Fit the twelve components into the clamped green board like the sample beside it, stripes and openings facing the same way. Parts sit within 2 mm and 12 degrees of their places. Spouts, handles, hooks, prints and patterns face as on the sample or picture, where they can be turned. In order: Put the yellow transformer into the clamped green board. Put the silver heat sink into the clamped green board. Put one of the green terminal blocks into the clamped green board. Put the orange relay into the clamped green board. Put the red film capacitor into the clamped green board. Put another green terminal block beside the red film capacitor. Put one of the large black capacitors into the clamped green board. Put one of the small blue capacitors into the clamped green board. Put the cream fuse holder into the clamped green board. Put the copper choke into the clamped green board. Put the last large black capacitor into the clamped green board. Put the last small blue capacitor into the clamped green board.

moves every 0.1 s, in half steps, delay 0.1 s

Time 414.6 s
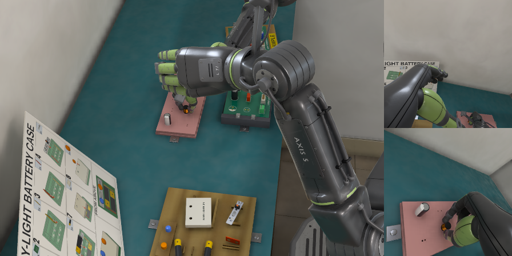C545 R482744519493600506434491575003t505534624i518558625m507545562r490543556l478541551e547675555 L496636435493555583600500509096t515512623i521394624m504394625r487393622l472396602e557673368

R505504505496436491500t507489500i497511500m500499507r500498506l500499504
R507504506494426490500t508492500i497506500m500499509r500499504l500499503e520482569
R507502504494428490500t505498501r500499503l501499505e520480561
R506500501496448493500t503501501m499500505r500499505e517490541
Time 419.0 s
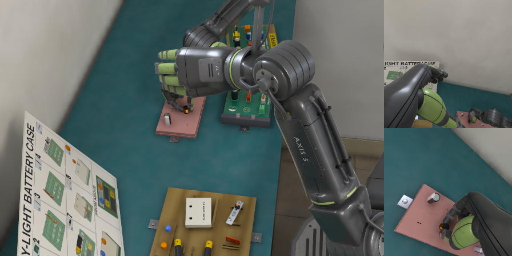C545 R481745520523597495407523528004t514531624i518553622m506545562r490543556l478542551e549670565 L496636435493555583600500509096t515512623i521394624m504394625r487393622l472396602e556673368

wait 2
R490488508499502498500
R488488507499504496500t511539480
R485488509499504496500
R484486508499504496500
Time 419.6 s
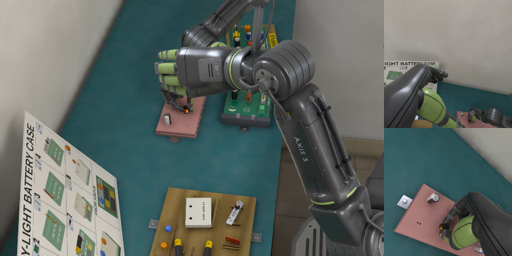C545 R481745520525597494408525529004t514530624i518553622m506545562r490543556l478542551e549671564 L496636435493555583600500509096t515512623i521394624m504394625r487393622l472396602e556673368

R485486509499504498500t506540481i505476486
R486486507
hold
hold
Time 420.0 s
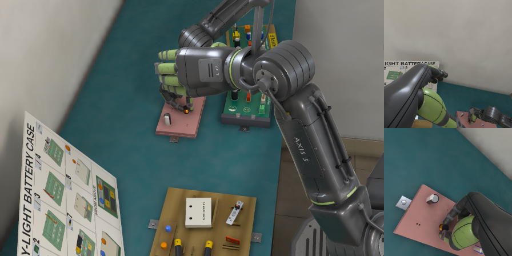C545 R480745520527596493409528530005t513528624i517551621m506545562r490543556l478542551e548671563 L496636435493555583600500509096t515512623i521394624m504394625r487393622l472396602e556673368

R487484509500504500500
R485484511500506500500
R483484512500508500500
R481482512
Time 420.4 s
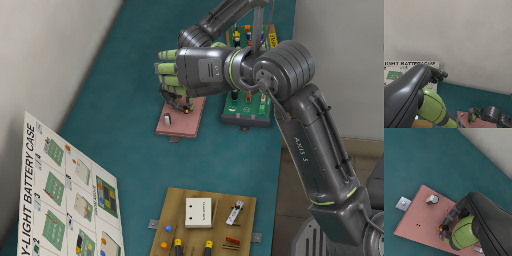C545 R480745520528596493409529531005t513528624i517551621m506545562r490543556l478542551e548671562 L496636435493555583600500509096t515512623i521394624m504394625r487393622l472396602e556673368

R483482512500504502500
Rt507543479i504480487
hold
hold
R483482512500506502500
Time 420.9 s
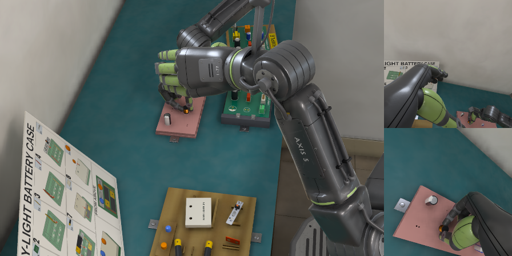C545 R480745521528596492410529533005t512527625i518549621m506545562r490543556l478542551e548671562 L496636435493555583600500509096t515512623i521394624m504394625r487393622l472396602e556673368

R481482512500508502500
R480482514501508502500
R480480514501508502500
hold
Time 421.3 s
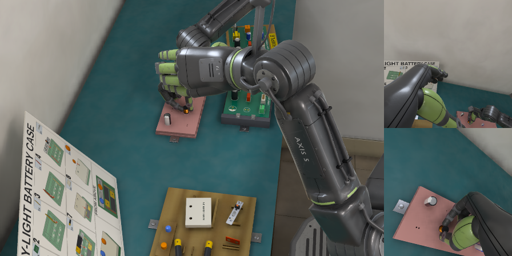C545 R480745521528596491411530536006t512526625i518549620m506545562r490543556l478542551e548672561 L496636435493555583600500509096t515512623i521394624m504394625r487393622l472396602e556673368

hold
R480480514499506504500
R480480514499510504500
R482480514500510502500
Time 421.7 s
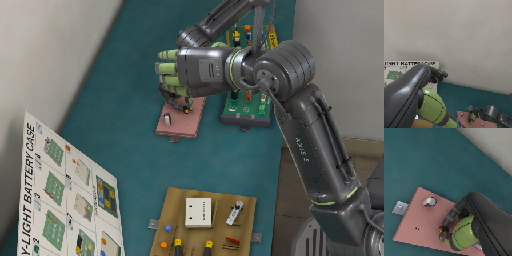C545 R480745521528596491413529539006t511526625i518548620m506545562r490543556l478542551e548672561 L496636435493555583600500509096t515512623i521394624m504394625r487393622l472396602e556673368

R482480514500508502500
R480480514500506502500
hold
hold
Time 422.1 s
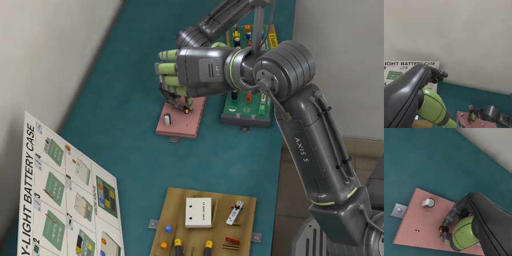C545 R480745521527596489414529543006t510526624i518548620m506545562r490543556l478542551e548672561 L496636435493555583600500509096t515512623i521394624m504394625r487393622l472396602e556673368

hold
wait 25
R482480514501506502500
R482480516501510502500
R482480516500512500500
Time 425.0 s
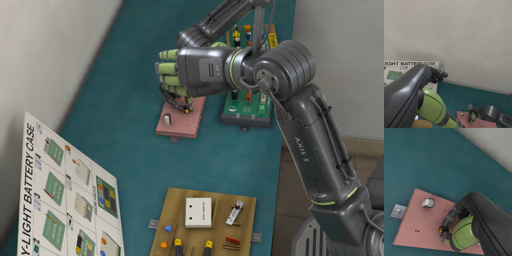C545 R480745521527596489415529545005t510526624i518547620m506545562r490543556l478542551e548672560 L496636435493555583600500509096t515512623i521394624m504394625r487393622l472396602e556673368

R482480516500512500500
hold
hold
hold
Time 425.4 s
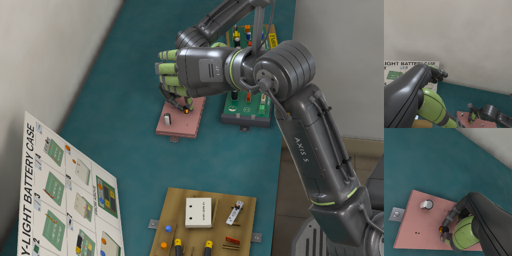C545 R480745521527595487418530549005t509526624i518547620m506545562r490543556l478542551e547672559 L496636435493555583600500509096t515512623i521394624m504394625r487393622l472396602e556673368

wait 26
R482480516500506502500
R481480518500510502500
R481480518500512500500
R481480518502512500500
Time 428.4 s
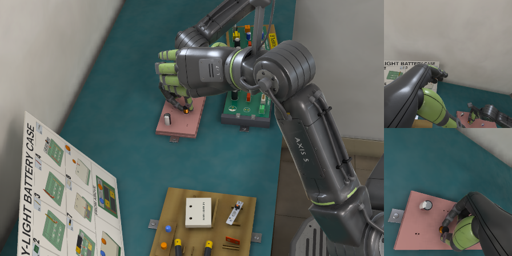C545 R480745521527595486420530551005t508526624i518547620m506545562r490543556l478542551e547672559 L496636435493555583600500509096t515512623i521394624m504394625r487393622l472396602e556673368

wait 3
R480480516500502502500
hold
Ri503483489
hold
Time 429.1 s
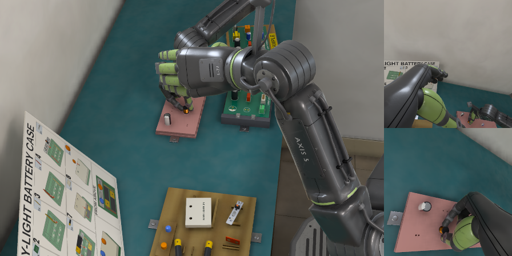C545 R480745521527595486422530555005t508526624i518547620m506545562r490543556l478542551e547672558 L496636435493555583600500509096t515512623i521394624m504394625r487393622l472396602e556673368

hold
hold
Rt512544480
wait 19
R482480516500506502500
R481480518500512502500
R481480518500512500500
R481480518500512500500
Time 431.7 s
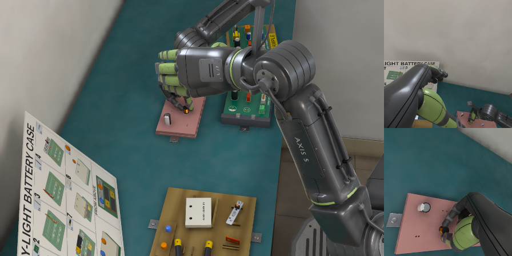C545 R480745521527595484425531558005t507526624i518547619m506545562r490543556l478542551e547672558 L496636435493555583600500509096t515512623i521394624m504394625r487393622l472396602e556673368

hold
R482480516
hold
hold
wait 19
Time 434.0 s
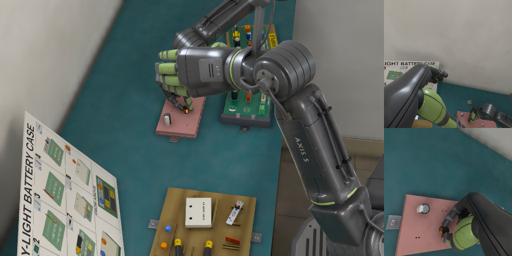C545 R480745521527595483427531561005t507526624i518547619m506545562r490543556l478542551e547672557 L496636435493555583600500509096t515512623i521394624m504394625r487393622l472396602e556673368

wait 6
R482480516500508500500
R481480518500510500500
R481480518500512500500
R481480518500512500500
hold
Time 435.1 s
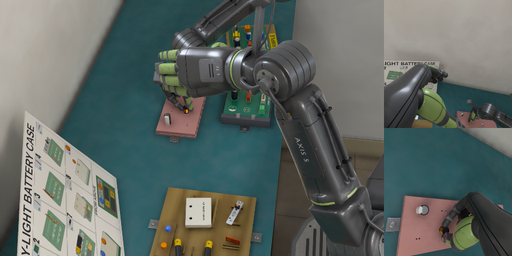C545 R480745521527595483429532563005t506526624i518547619m506545562r490543556l478542551e547673556 L496636435493555583600500509096t515512623i521394624m504394625r487393622l472396602e556673368

hold
hold
hold
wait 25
R481480518500506500500e493486486
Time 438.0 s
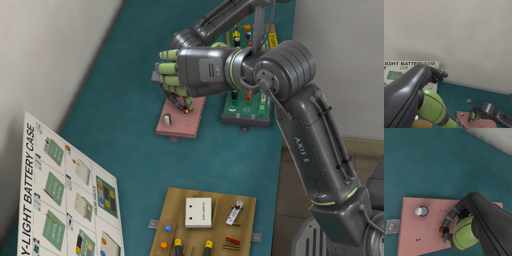C545 R480745521527595482432532566005t506526624i518547619m506545562r490543556l478542551e547673555 L496636435493555583600500509096t515512623i521394624m504394625r487393622l472396602e556673368

R481480518500512500500
R481480518502514500500
R483480518500512500500
R483480518500508500500
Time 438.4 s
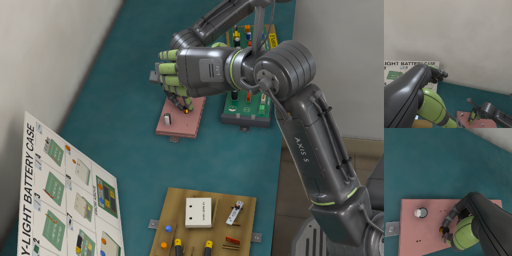C545 R480745521526594481436532570005t505526624i518547619m506545562r490543556l478542551e546672554 L496636435493555583600500509096t515512623i521394624m504394625r487393622l472396602e556673368

hold
hold
hold
hold
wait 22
